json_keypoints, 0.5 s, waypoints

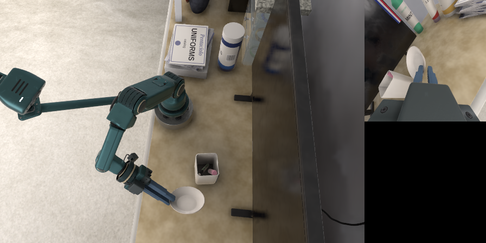R 323 -130 106, 64 56 -52, 15 -76 -63, 11. Camera 463 -127 967, -39 14 -91, 35 94 -1
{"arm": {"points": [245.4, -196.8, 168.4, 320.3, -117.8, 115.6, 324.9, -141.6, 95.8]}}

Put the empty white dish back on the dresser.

{"arm": {"points": [252.0, -234.9, 140.1, 309.5, -151.9, 74.5, 308.0, -165.1, 59.5]}}
